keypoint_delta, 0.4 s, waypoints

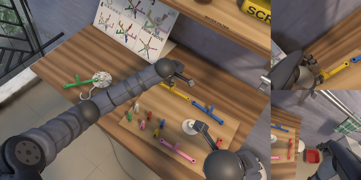R 278 675 200, 0 100 0, 92 0 40, 96, tips 15 -12 123, 21 106 124, 4 106 125, -13 107 122, -28 104 102. L 200 867 635, 1 100 6, -55 5 -83, 11, tips 21 -27 124, 21 -67 125, 6 -38 69, -10 -40 66, -21 -39 60. Camera 957, 4 83 56, 100 -4 0

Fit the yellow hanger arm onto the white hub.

R500500500 L500524499497500497502500504t500500500i500500500m500500501r500501501l500500500
